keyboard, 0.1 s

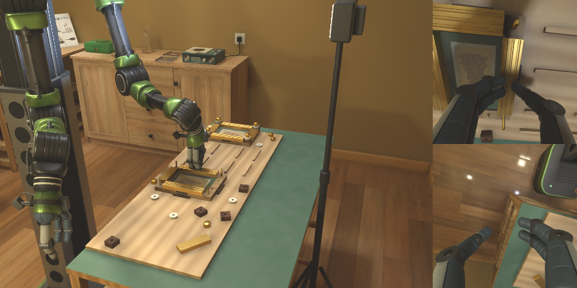R -389 635 790, 0 100 0, 2 0 100, 42, tips 0 -30 145, 12 29 147, -12 29 147. L -76 697 1289, 1 100 -1, 36 0 93, 8, tips 0 19 146, 12 -7 145, -12 -5 146. Camera 1572, -1 43 90, 100 1 0

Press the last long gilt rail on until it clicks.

L> r6 x4 thumb 0 -5 -2 index 0 3 -1 middle 0 2 -1
